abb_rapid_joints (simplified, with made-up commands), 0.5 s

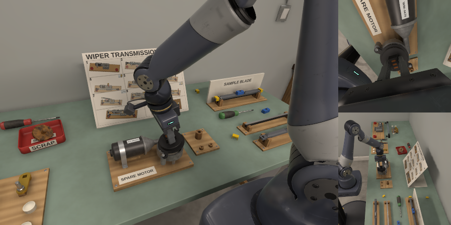R joints -34 29 104 -16 55 134, 379 157 969, 3 -25 -97, 100 1 3, 24. Torso joints 550. Base. Camera -22 348 1359, 75 -35 -56, -40 -92 4
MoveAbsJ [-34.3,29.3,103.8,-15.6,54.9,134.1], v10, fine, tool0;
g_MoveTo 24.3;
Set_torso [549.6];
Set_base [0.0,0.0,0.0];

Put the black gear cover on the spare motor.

MoveAbsJ [-32.1,26.8,107.2,-12.4,48.4,131.5], v30, fine, tool0;
g_MoveTo 13.4;
